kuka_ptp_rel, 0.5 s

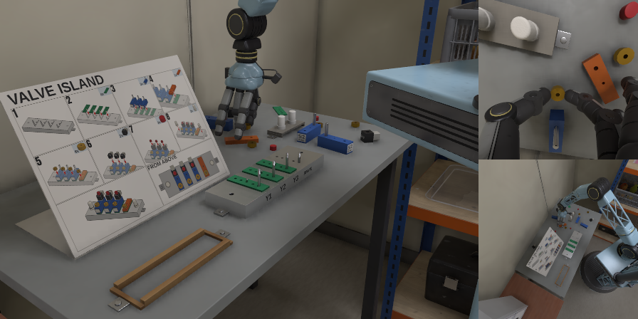R joints -8 54 7 93 -11 33 -107, 766 168 34, 2 0 -100, -63 78 -1, 21, tips 0 -24 175, 30 105 171, 0 20 177, -30 105 171. Torso joints 548. Base. Camera -406 702 460, 84 -37 -39, -40 -91 -1

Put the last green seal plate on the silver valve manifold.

PTP_REL {A1 -0.06, A2 0.73, A3 -0.08, A4 -0.19, A5 -0.14, A6 -0.55, A7 0.11}
GRIP(5.5)
